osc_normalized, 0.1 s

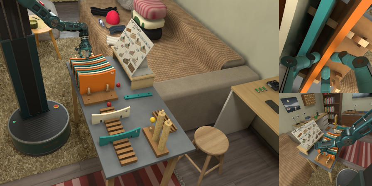R 120 430 865, 3 -1 -100, -97 23 -3, 24, tips 0 -21 152, 17 10 152, -17 10 152. Base. Camera 1639 -324 2014, -55 51 -66, 60 80 11

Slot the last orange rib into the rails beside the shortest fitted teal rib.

[0.000, 0.000, 0.000, 0.000, 0.000, 0.000, 0.65, 0.000, 0.000, 0.000, -0.011, -0.001, -0.001, 0.013, -0.005, 0.003, 0.000, 0.000, 0.000]
